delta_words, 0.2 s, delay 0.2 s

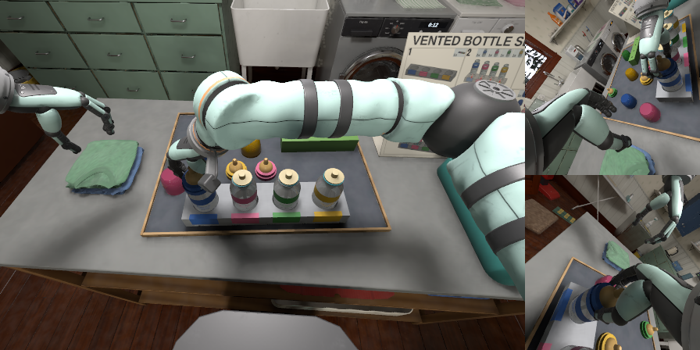R -132 352 252, 1 100 2, -93 0 38, 43, tips 13 12 105, 19 67 105, 4 68 105. L -302 279 286, 0 100 0, -63 1 -78, 46, tips 12 -10 105, 18 -68 105, 3 -69 105. Base. Head 3 45. Camera 493, -1 81 59, 100 1 0

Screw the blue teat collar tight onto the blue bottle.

R left 2 down 16 away 4 ccw 3 tipleft 1 close 15t505544482i498470491m500482495 L near 1 tipaway 0t500501500i500500500m500499500 B500500500
